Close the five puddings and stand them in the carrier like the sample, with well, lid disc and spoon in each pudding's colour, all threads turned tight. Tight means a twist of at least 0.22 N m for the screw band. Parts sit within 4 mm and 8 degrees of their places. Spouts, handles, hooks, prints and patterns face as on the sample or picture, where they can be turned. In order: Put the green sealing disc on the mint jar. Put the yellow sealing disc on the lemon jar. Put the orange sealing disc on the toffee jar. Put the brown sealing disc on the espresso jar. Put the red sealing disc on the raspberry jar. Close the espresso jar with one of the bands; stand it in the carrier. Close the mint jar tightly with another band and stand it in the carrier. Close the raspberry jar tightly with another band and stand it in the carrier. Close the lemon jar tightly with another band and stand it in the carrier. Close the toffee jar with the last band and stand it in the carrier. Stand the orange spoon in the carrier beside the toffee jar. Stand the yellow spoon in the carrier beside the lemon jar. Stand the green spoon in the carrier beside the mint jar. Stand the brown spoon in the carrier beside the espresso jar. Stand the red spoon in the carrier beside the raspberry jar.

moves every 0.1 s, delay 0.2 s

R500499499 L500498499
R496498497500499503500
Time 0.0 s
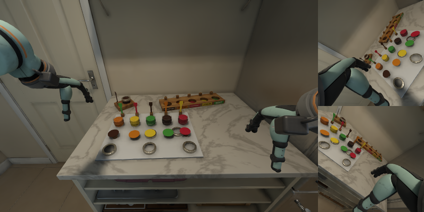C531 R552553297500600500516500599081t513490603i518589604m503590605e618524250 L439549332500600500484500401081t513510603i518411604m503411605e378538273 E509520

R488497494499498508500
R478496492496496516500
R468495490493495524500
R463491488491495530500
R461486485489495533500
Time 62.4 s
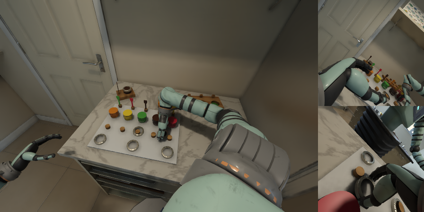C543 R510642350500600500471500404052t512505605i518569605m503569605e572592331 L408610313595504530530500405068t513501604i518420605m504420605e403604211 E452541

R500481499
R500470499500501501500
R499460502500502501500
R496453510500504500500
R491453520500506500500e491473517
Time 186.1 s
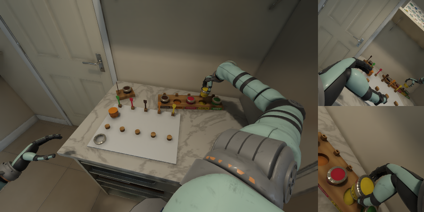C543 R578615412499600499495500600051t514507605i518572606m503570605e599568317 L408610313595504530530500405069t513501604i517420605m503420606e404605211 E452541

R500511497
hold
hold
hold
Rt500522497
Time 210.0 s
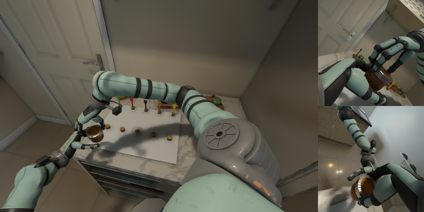C543 R442601323501600500414501448052t512507605i518571606m503570605e529578348 L442610323595503530530500404069t513502605i518420605m504420605e414611215 E452541

R500497497500450500500
R500498497501458500500
R500498498501468500500
R501498498500482500500
hold
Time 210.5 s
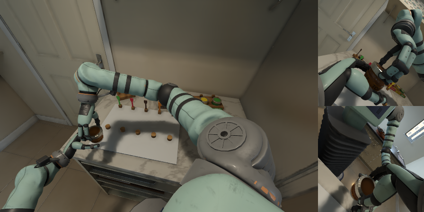C543 R442601323500600500489500401051t512507605i518571606m503570605e512574345 L442610323595503530530500404069t513502605i518420605m504420605e415611215 E452541

R501498499501499500500
hold
hold
Lt500498500i500502500m500503500
Lt500495500i500505500m500505500
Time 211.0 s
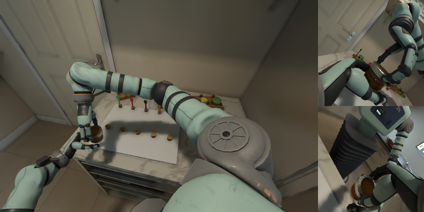C543 R442601323500600500506500400051t512507605i518571606m503571605e508572345 L442610323595503530530500404069t513502605i518420605m504420605e415611215 E452541

Lm500505500
Rt503522497i499487499 Lt500496500i500505500m500505500
Lt500496500i500505500m500505500
Lt500496500i500505500m500505500
Lt500496500i500505500m500505500
Lt500496500i500505500m500505500
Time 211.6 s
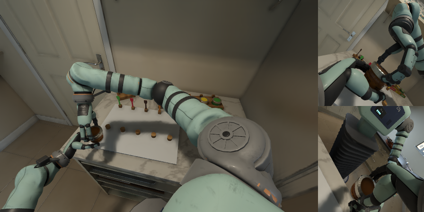C543 R442601323500600500506500400051t513507605i518571606m503570605e508572345 L442610323595503530530500404056t513496605i517427605m504427605e415612215 E452541

Lt500496500i500505500m500505500
Lt500496500i501500500m500505500
Lt500499500i500501500m499500500
Lt500492499i500506499m500502499
Lt501483498i499512499m500505499
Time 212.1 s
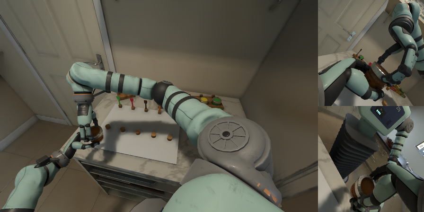C543 R442601323500600500506500400051t513507605i518572606m503570605e508572345 L442610323595503530530500404046t513491605i518432605m504434605e415611215 E452541

Lt501478496i500515497m500507498
R501498499500503500500 Li500514498m500507499
R501498499500514500500 Lt502478496i500516497m500509498
R501498499500527500500t500522497m501492499
R501498499500537500500
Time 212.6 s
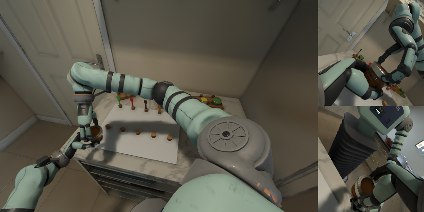C543 R442601323500600500501500400051t513507605i518572606m503571605e509572345 L442610323595503530530500404042t512488604i518433605m504434605e415612215 E452541

R501498499500543500500e530515503
R501499500500546500500
R501499500500547500500
R500498499501547500500
R500498499501546500500e521500503
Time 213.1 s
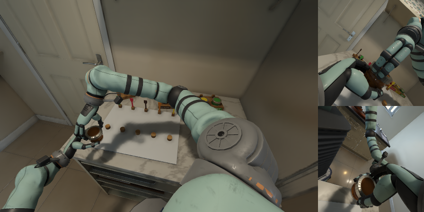C543 R442601323501600500433501426051t511508605i518572606m504571605e523578347 L442610323596503529529500404042t512489604i518433605m503434605e415611215 E452541

R501498499500546501500t503521497m500491499
R501498499500547501500e504496502
R501499499500547500500
R501499499500545500500
R500498499501538500500
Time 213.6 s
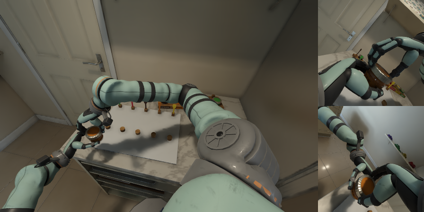C543 R442601323501600500400501505051t513508605i518572606m504571605e532576348 L442610323596503529529500404042t513489604i518434605m503435605e414611215 E452541

R500498498501530500500e481495499
R500498498500517500500
hold
hold
hold
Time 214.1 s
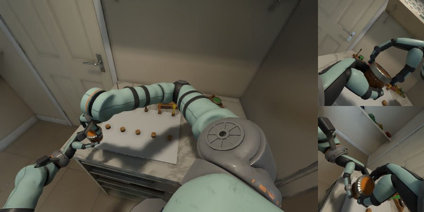C543 R442602323500600500417500555051t513508605i518572606m504571605e524573349 L442610323595503529530500404042t513489604i518433605m503435605e415611215 E452541

R501498499500497500500 Lt501489499i500508499m500504499
R501498499500495500500 Lt501500500i500500501m500501500
Lt500501500i500499500m500499500
Lt500501500i500499500m500498500
Lt499501500i500498500m500497500
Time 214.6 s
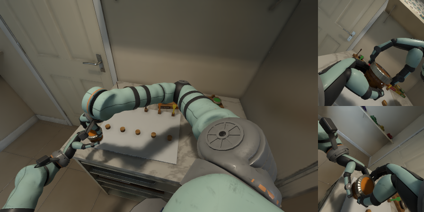C543 R442602323500600500414500551051t514507605i518572606m504571605e525573349 L442610323595503530530500404045t514491605i518432606m503434605e415611215 E452541

Lt500502500i500497500m500497500
Lt499508500i500491500m500492500
R500498499500497500500 Lt500510500i500490500m500489500
R500498498500486500500 Lt500508500
R500498498500473500500t499521497i499486499
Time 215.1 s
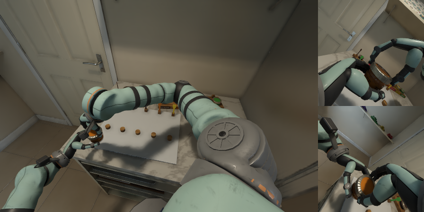C543 R442602323500600500414500551051t514507605i518572606m504571605e525573349 L442610323595503530530500404057t513496605i518426606m503428605e415611215 E452541

R501498499500462500500 Lt500501500
R501498499500456500500
R500498499500454501500e505508498
R499498499500453501500
R499498499500453500500
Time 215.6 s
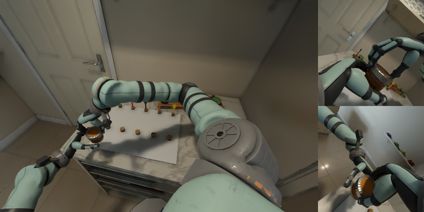C543 R442602323501600500400501490051t512507605i518572606m504571605e531575349 L442610323595503530530500404068t513501605i518420606m503421605e414611215 E452541

R500498498500454500500e479502497
R500498498500461500500
R500498498500470500500
R500498498501483501500
hold
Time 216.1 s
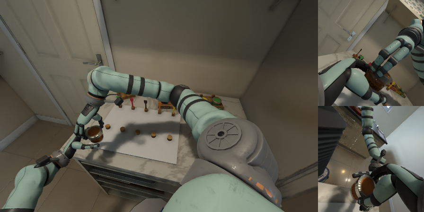C543 R442601323500600500438500422051t512507605i518572606m504571605e525577347 L442610323595503530530500404068t513501605i518420606m503421605e415611215 E452541

hold
Lt500498500i500501500m500503500
R501498499500500499500 Lt500496500i500504500m500505500
Lt500496500m500505500
Lt500496500i500504500m500505500
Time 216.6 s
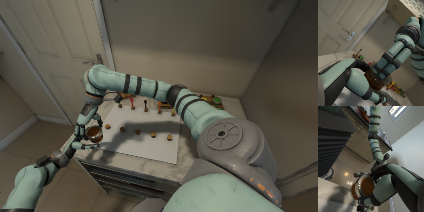C543 R442601323500600500446500416051t512507605i518572606m504571605e522576347 L442610323595503530530500404066t513500605i518421606m503422605e414611215 E452541

Lt499496500i500504500m500505500
Lt499496500i500504500m500505500
Lt500496500i500504500m500505500
Rt502521497 Lt500496500i500504500m500505500
Lt500496500i500504500m500505500
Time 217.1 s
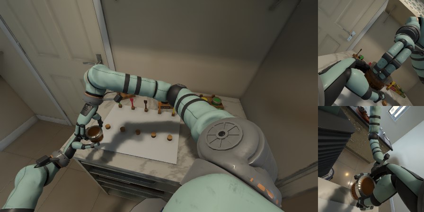C543 R442601323500600500446500416051t512507605i518572606m504571605e522576347 L442610323595503530530500404053t513494605i518428606m503430605e415611215 E452541

Lt500496500i500504500m500505500
Lt500501500i500504500m500499500
Li500502500m500499500
Lt501486499i500508499m500505499
Lt502470494i499518496m500511497
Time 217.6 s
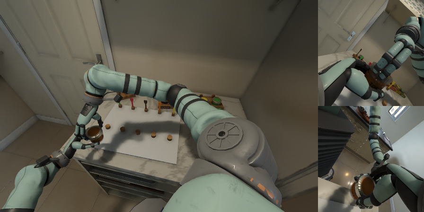C543 R442601323500600500446500416051t513507605i518572606m504571605e522576347 L442610323595503530530500404047t513492605i518432606m503433605e415611215 E452541

Lt503461488i499525493m500514496
Li499525493
Lt504462487i500527493m501516496
Li500527492
hold
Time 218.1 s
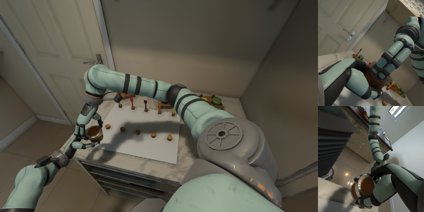C543 R442601323500600500446500416051t513507605i517572606m504571605e522576347 L442610323595503530530500404041t512488605i517434605m503435605e415611215 E452541

R501498498500502500500
R501499499500513500500
R501499499501525500500
R501498499501534500500
R501498499500539500500e519501502
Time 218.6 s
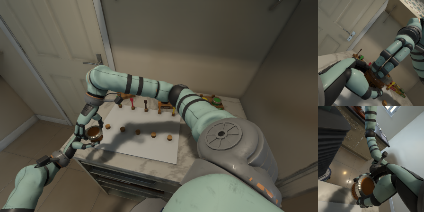C543 R442602323500600500435500424051t512508605i517572606m504571605e524576347 L442610323595503530530500404041t512488604i518434605m504435605e415611215 E452541

R501498499500535500500
R501499498500529500500
R500499499500524501500
R500498499500519501500
R501498499501511500500t506521497m499490498
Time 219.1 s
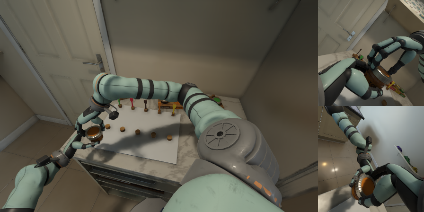C543 R442601323500600500402500479051t510508604i518572606m504572606e532575349 L442610323596503529529500404041t512488604i518434605m504435605e414611215 E452541

hold
Rt509520498m499489498
R500498499500501500500
R500498499500502500500
R501498499500507500500t509521497
R501499499500511500500
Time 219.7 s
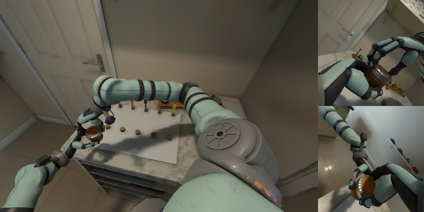C543 R442601323500600500401500488051t509508604i519572606m504572605e532575349 L442610323596503529529500404040t512487604i518434605m504435606e414611215 E452541

Rt510521497
hold
R501498499501502499500
hold
Rt511521497
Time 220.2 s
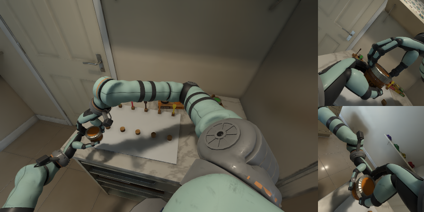C543 R442601323500600500400500497051t510508604i519572606m504572605e533575349 L442610323596503528528500404040t512487604i518434605m504435606e414611215 E452541

R501499499500501500500 Lt504471492i499521495m500513496
R501499499500498500500 Lt501490499i500507499m500504499
R501498499500495500500 Lt500501500i500499500m500499500
R501498499500496500500 Lt500501500
Lt500501500i500498500m500498500
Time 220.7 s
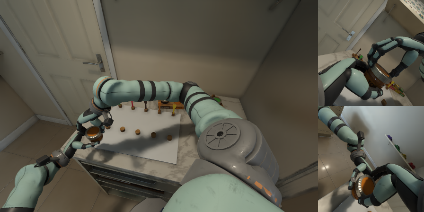C543 R442601323500600500400500494051t513508604i519572606m504571605e532574349 L442610323596503528528500404042t512489604i518434605m504435606e414611215 E452541

R500499498t501521498m500492499 Lt501500500i500497500m500497500
Rt498521497i499485498 Lt501504500i500494500m500494500
Lt501509500i500489500m500490500
Rt496521497m501493499 Lt501513499i500488500m500489499
Lt501508500i500493500
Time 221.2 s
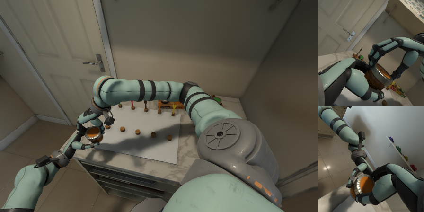C543 R442601323500600500400500491051t519508605i517572605m502569605e533575349 L442610323595503530530500404052t512494604i518428605m504429606e414611215 E452541

R501497500 L500498498t500502500i500499500
R503494505500502499500t497521497i500486499m502493499 L493498496m500499500
R506490513500504499500 L485498494t500498500
R513490529500508500500e519493502 L475499490
R520492542500512500500e528494501 L465499487
